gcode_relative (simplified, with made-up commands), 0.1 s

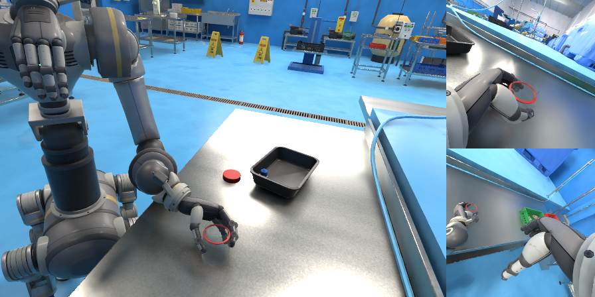R 494 59 324, 0 0 -100, 100 0 0, 81, tips 13 -10 103, 18 89 104, 3 90 105, -11 90 102, -24 88 86. L 679 276 45, 90 -9 -43, -11 -99 -2, 46, tips 13 -10 104, 17 -67 105, 4 -70 105, -10 -70 102, -23 -65 91. Camera 1003 96 461, -77 42 -48, 44 89 7

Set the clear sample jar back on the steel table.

T2 G91 G1 X-0.2 Y0.2 Z-0.4 A0.0 B0.0 C0.0 S30.7
